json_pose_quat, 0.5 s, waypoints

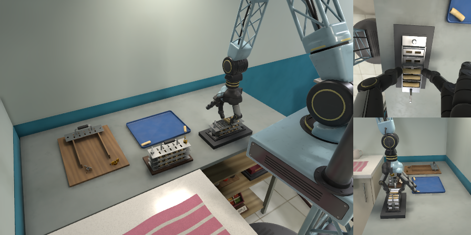R 496 -37 924, -1 0 -100, 100 -9 -1, 48, tips 0 -37 175, 30 120 161, 0 34 178, -30 118 162. Base. Camera -162 745 1590, 67 -49 -56, -58 -82 1
{"arm": {"position": [0.496, -0.037, 0.924], "rotation": [0.001, -0.739, -0.673, 0.004], "gripper": 0.048, "thumb": [0.000, -0.037, 0.175], "index": [0.030, 0.120, 0.161], "middle": [0.000, 0.034, 0.178], "ring": [-0.030, 0.118, 0.162]}, "base": [0.000, 0.000, 0.000]}

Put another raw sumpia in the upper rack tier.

{"arm": {"position": [0.497, -0.038, 0.924], "rotation": [-0.001, -0.742, -0.670, 0.002], "gripper": 0.057, "thumb": [0.000, -0.041, 0.175], "index": [0.030, 0.123, 0.158], "middle": [0.000, 0.039, 0.178], "ring": [-0.030, 0.122, 0.158]}}
